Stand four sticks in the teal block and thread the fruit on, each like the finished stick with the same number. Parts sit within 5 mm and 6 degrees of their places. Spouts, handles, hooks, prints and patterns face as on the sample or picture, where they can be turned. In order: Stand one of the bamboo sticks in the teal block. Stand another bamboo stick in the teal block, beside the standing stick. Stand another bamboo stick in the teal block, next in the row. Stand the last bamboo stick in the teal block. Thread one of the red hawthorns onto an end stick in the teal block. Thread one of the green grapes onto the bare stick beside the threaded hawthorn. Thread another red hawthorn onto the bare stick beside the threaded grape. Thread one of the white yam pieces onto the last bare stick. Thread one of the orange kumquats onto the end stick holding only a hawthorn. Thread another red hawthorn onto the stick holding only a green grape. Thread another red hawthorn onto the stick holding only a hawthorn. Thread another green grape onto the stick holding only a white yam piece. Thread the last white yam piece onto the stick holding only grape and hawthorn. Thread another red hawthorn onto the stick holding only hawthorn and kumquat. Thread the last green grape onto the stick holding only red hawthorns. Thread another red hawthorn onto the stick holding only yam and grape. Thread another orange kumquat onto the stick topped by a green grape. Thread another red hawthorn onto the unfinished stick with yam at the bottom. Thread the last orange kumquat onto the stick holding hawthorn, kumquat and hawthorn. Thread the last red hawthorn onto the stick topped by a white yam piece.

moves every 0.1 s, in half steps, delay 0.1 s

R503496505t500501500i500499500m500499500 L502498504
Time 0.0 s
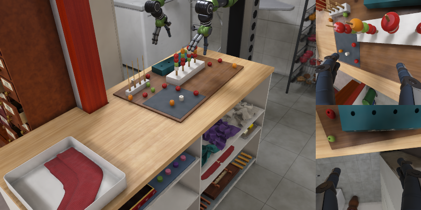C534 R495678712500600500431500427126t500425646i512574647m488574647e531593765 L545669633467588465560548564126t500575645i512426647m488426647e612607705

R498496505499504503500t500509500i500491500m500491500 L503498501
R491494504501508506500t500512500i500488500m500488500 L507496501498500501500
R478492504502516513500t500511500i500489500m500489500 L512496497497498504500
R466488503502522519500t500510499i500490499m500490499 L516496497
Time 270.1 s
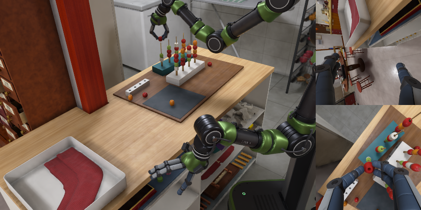C534 R492656659502598521600498504017t500483645i512517646m488518646e568644602 L495690416422560480558580515126t500575645i512426647m488426647e606673444

R503514497
R503516497
R501518499
R501520499
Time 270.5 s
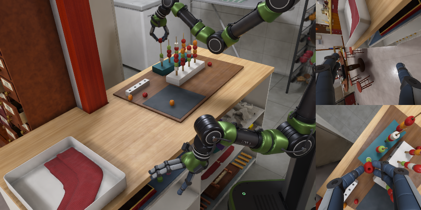C534 R492658659501598521600498504017t500483645i512517646m488518646e569645601 L495690415422560480558580515126t500575645i512426647m488426647e606673444

R503524497t500507498m500492497
R503526497
R503528497
hold
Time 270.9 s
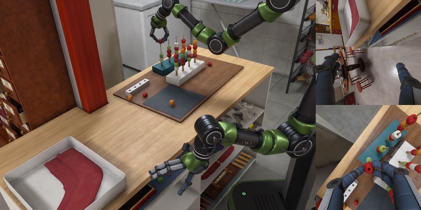C534 R492660659501598522600498504017t500483645i512516646m488517646e569646601 L495690415422560480558580515126t500575645i512426647m488426647e606673444

R503522500
hold
hold
R504522501
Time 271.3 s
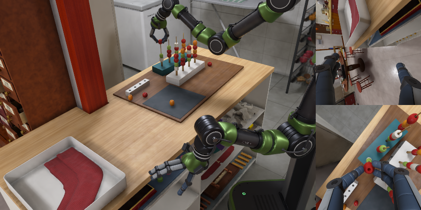C534 R492660659501598522600498504017t500483645i512516645m488517645e569646601 L495690415422560480558580515126t500575645i512426647m488426647e606673444

R504526501
R506530503
R504532504t500509497m500494499
hold
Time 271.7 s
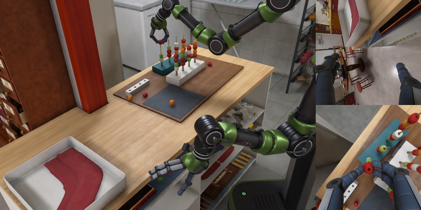C534 R492662659501598522600499504017t500483645i512516645m488517645e570646601 L495690415422560480558580515126t500575645i512426647m488426647e606673444

R504526501
hold
hold
hold
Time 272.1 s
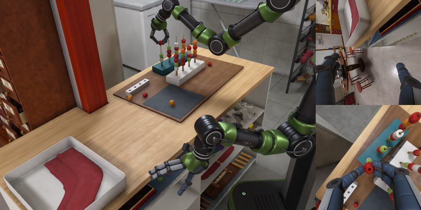C534 R492662659501598522600498504017t500483644i512517645m488517646e570646600 L495690415422560480558580515126t500575645i512426647m488426647e606673444

R503526500
R503534500
R503544500
R506552500
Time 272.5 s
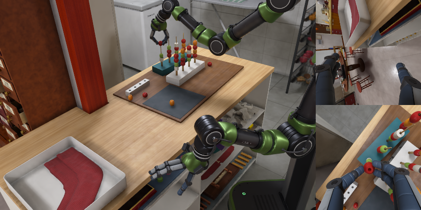C534 R492664659501598522600499504017t500483644i512517645m488517646e570647600 L495690415422560480558580515126t500575645i512426647m488426647e606673444

R506560500
R506566500
R503568500
R503566500
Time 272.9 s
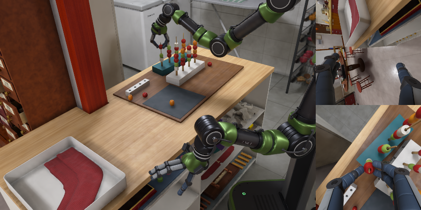C534 R492671659501598522600498504017t500483644i512517645m488517646e572649599 L495690415422560480558580515126t500575645i512426647m488426647e606673444

R503560500
R506550500
R506538500
hold
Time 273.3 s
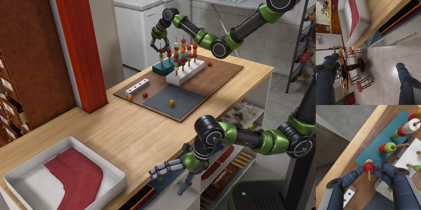C534 R492676659501598522600498504017t500483644i512517645m488517646e573650598 L495690415422560480558580515126t500575645i512426647m488426647e606673444

hold
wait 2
R503514500t500504499i500497499m500497499
R503506500t500501500i500499500m500499500
R503502500t500498500i500501500m500501500
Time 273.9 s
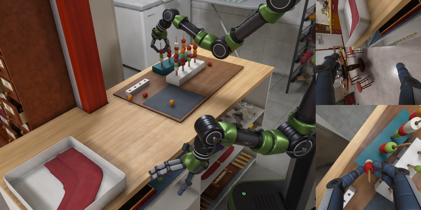C534 R492676659501598521600498504018t500483645i512518645m488518646e573650598 L495690415422560480558580515126t500575645i512426647m488426647e606673444

R504498499t500497500i500503500m500503500
R507494484t500496500i500504500m500504500
R508490466t500491500i500509500m500509500
R501492442t500491501i500510501m500508501
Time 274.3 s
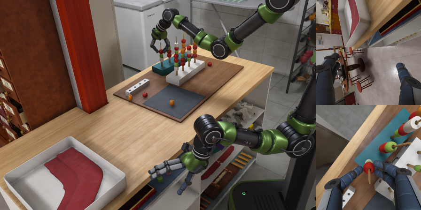C534 R492676657501598521600498504028t500477645i512522646m488522646e574651597 L495690416422560480558580515126t500575645i512426647m488426647e606673444

R491496424499498501500i500506501
R471506407500496500500
R451516396500496500500
R437524390500494500500
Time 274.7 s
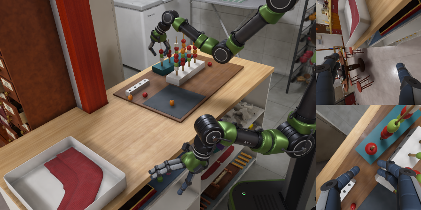C534 R488677643501598521600498505040t500471646i512528646m488528647e573654590 L495690415422560480558580515126t500575645i512426647m488426647e606673444

R431528390
R429530389497494500500
R431530390497494500500
R431530390499494501500
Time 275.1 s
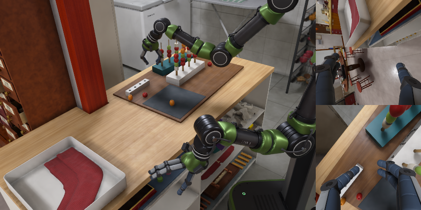C534 R476682625501598520600498508040t500471646i512528646m488528647e569654583 L495690415422560480558580515126t500575645i512426647m488426647e606673444

R432530392500494500500
R432532389500494500500
R435532389500494500500
R435534389499494501500
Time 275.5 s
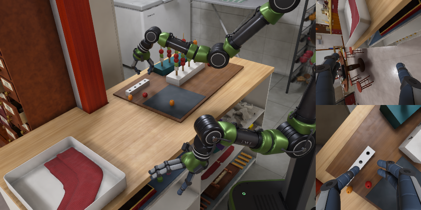C534 R464687607501598520599497512040t500471646i512528646m488528647e563652575 L495690415422560480558580515126t500575645i512426647m488426647e606673444

R436532390499494501500
R438532395499494501500
R442530402
R452528420
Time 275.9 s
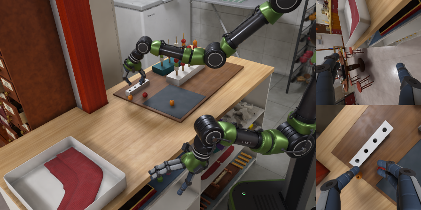C534 R454693589500598519599497515040t500471646i512528646m488528647e557647569 L495690415422560480558580515126t500575645i512426647m488426647e606673444

R467522440501498501500
R481512465
R493506485
hold
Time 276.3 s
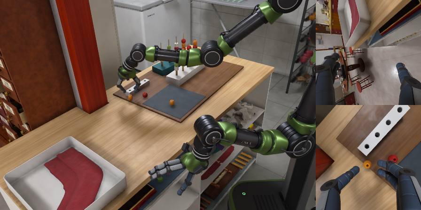C534 R449696581499598520599497516040t500471646i512528646m488528647e553643565 L495690415422560480558580515126t500575645i512426647m488426647e607673444

R501498499499500501500
R503498500
hold
R503506500t500505500i500495500m500495500
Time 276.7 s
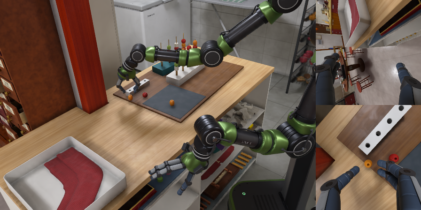C534 R449696581499598520599498516040t500471646i512528646m488528647e553643565 L495690415422560480558580515126t500575645i512426647m488426647e607673444

R501516501501498501500
R500530500t500501500i500499500m500499500
R501540499t500504499i500497499m500497499
R501538499t500501500i500498500m500499500
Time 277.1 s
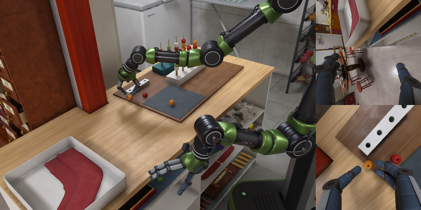C534 R448701581498598520599498516033t500475645i512525646m488524647e553644565 L495690415422560480558580515126t500575645i512426647m488426647e607673444

R503532500i500498500
R503520500
R503510500
hold
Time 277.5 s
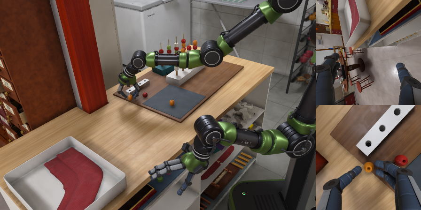C534 R448705581498598520599498516030t500476646i512523646m488523647e553643565 L495690415422560480558580515126t500575645i512426647m488426647e607673444

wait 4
R501498501
R503498503
hold
hold
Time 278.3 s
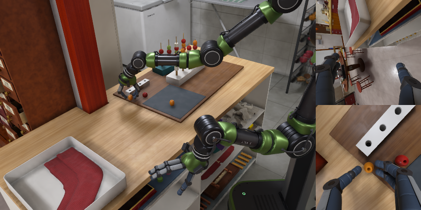C534 R448705581498598520599498516030t500476646i512523646m488523647e553643565 L495690415422560480558580515126t500575645i512426647m488426647e607673444

hold
Rt500504500i500497500m500496500
Rt500505500i500496500m500495500
Rt500505500i500496500m500495500
Rt500505500i500496500m500495500
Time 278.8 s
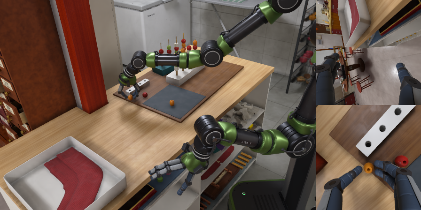C534 R448705582498598520599498516023t500479646i512520646m488520647e553643565 L495690415422560480558580515126t500575645i512426647m488426647e607673444

Rt500505500i500496500m500495500
Rt500505500i500496500m500495500
Rt500500499i500496501m500499500
Rt500502499i500500501m500498499
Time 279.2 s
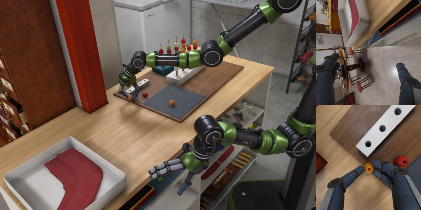C534 R448705582498598520599498516017t500483646i512517646m488517647e553643565 L495690415422560480558580515126t500575645i512426647m488426647e607673444

Rt500505498i500498499m500496498
Rt500508498i500497498m500494498
R503496500t500506498m500495498
R503484500
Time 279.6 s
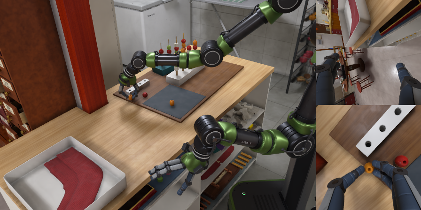C534 R448705582498598520599498516015t500484645i512516647m488516647e553643565 L495690415422560480558580515126t500575645i512426647m488426647e607673444

R506472503
R518458510
R537450519
R558440535
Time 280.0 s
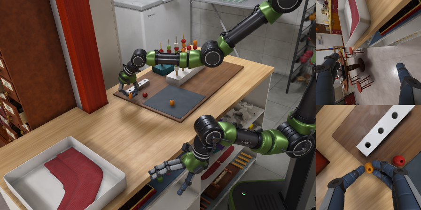C534 R449702582498598520599498517015t500484645i512516646m488516647e554644565 L495690415422560480558580515126t500575645i512426647m488426647e607673444

R576434549i500496499m500495499
R580428567t500506498m500494498
R576428583t500507498i500495498
R565430597
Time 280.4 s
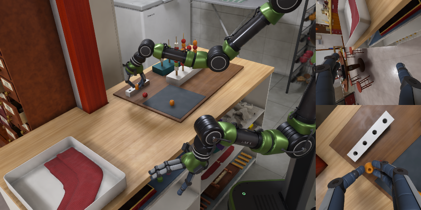C534 R460692589498598520599499517015t500484645i512516646m488516647e563652568 L495690415422560480558580515126t500575645i512426647m488426647e607673444

R558434604
R551436608
R552436610t500504499i500498499m500495499
R552434610
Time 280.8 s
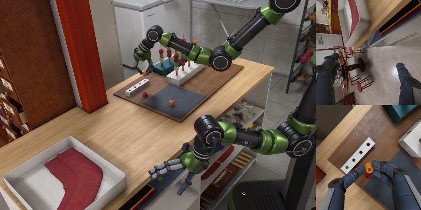C534 R470681606498598520599499517014t500484645i512516646m488516647e567654575 L495690415422560480558580515126t500575645i512426647m488426647e606673444

R555432607
R558432604i500497499
R558432601503502500500
R562432600
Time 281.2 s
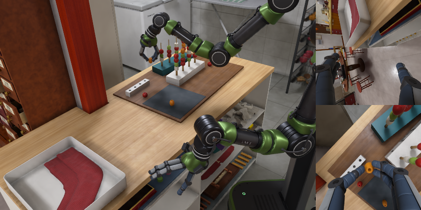C534 R479668626498598520599499517015t500484646i512516646m488516647e568652586 L495690415422560480558580515126t500575645i512426647m488426647e606673444

R562432600
R562434603500500500500t500505498m500495498
R561440604
R555450607t500506498
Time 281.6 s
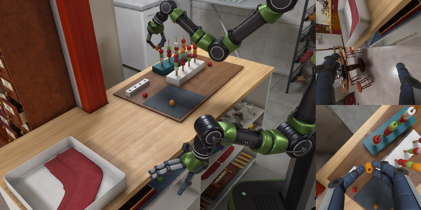C534 R488659641498598521599499516015t500484646i512516646m488516647e569650593 L495690415422560480558580515126t500575645i512426647m488426647e606673444

R548464603i500496499
R536478589m500494498
R526488568
R516494541
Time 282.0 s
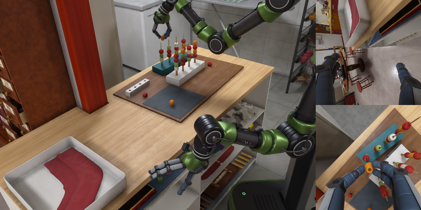C534 R497652660498598521599499516014t500484645i512516646m488516647e570644605 L495690416422560480558580515126t500575645i512426647m488426647e606673444

hold
hold
R503498497
hold
hold
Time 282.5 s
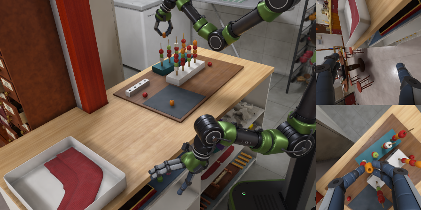C534 R498652664498598521599499516014t500484645i512516646m488516647e571643606 L495690416422560480558580515126t500575645i512426647m488426647e606673444

hold
hold
R501496496
hold
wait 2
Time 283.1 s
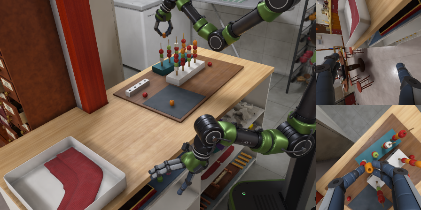C534 R498652663498598521599499516014t500484645i512516646m488516647e571643606 L495690416422560480558580515126t500575645i512426647m488426647e606673444

R509498506
R517500514
R529504525
R534506531
R531510528
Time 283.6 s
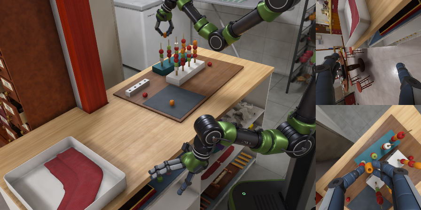C534 R500652666498598521599499516014t500484645i512516646m488516647e573644607 L495690416422560480558580515126t500575645i512426647m488426647e606673444

R524512524
R516514513
R507514504
R504516499
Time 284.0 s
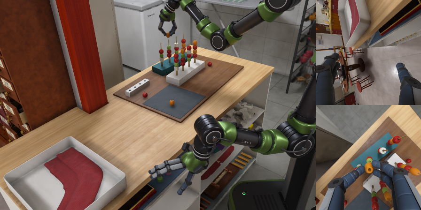C534 R504655670498598521599499516014t500484645i512516646m488516647e575645608 L495690416422560480558580515126t500575645i512426647m488426647e606673444

R503518497
R503520497
R501524499
R501530499
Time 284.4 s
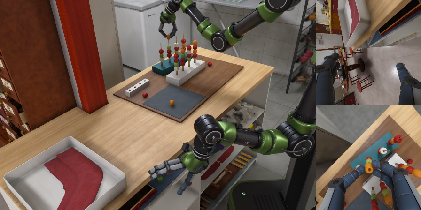C534 R504658670498598521599499516014t500484645i512516646m488516647e575646608 L495690416422560480558580515126t500575645i512426647m488426647e606673444

R501536499
R503542497t500506498m500493498
R503544497i500495498
R503540497
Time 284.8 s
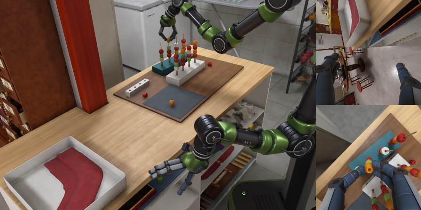C534 R504664670498598521599498516014t500484645i512516646m488516647e577648606 L495690415422560480558580515126t500575645i512426647m488426647e606673444

R501530499m500494498
R501518499
hold
hold
